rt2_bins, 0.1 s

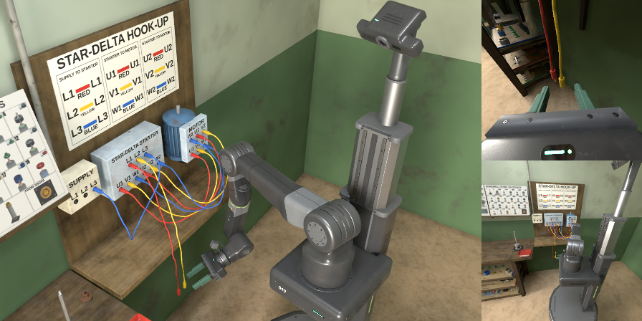R 183 -471 531, 85 -33 -42, -36 -93 0, 50. Base. Camera 939 465 1903, -60 -56 -57, -68 73 0

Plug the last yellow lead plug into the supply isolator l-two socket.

0 134 126 128 128 128 128 140 128 128 128
